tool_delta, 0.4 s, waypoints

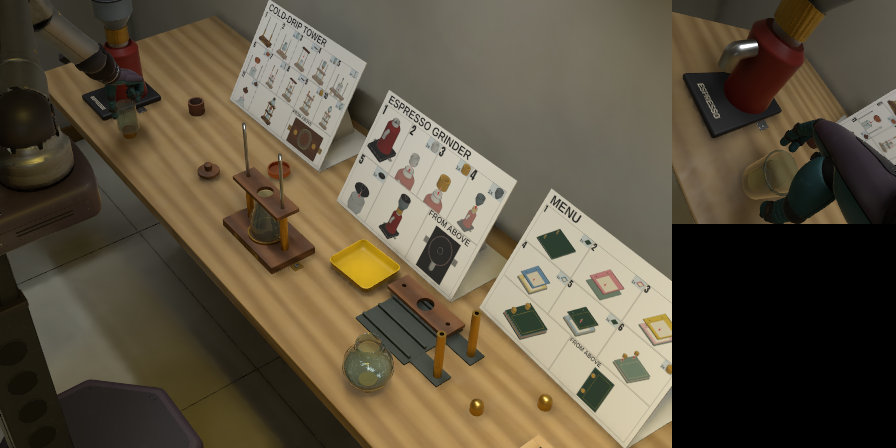R -553 1283 1957, 0 100 0, 40 0 92, 75, tips 15 2 124, 23 92 126, 6 92 125, -10 40 66, -22 39 59. Base. Camera 1377, 0 65 76, 100 0 0

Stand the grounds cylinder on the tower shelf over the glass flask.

R500500507500500500485t500508500i500494500m501492500r500500500l500500500 B500500500
